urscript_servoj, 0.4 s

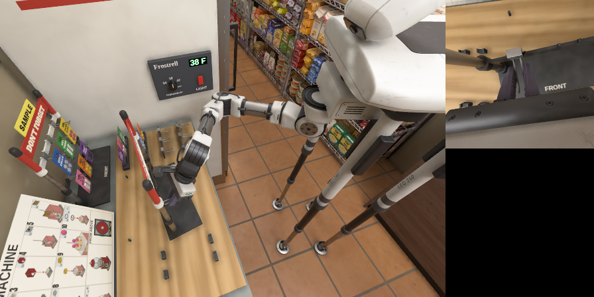R joints 24 83 -75 112 63 -87 52, 734 291 1026, 45 27 -85, 53 -85 0, 14. Torso joints 668. Base. Camera 529 583 1683, 5 -62 -78, -100 -6 -1
servoj([0.4162, 1.4573, -1.3142, 1.9550, 1.1070, -1.5216, 0.9146])
rq_move(223)
set_torso([0.668])
set_base([0.000, 0.000, 0.0000])

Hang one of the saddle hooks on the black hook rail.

servoj([0.4246, 1.4403, -1.3299, 1.9649, 1.0886, -1.5114, 0.9136])
rq_move(255)
set_base([0.000, 0.000, 0.0001])
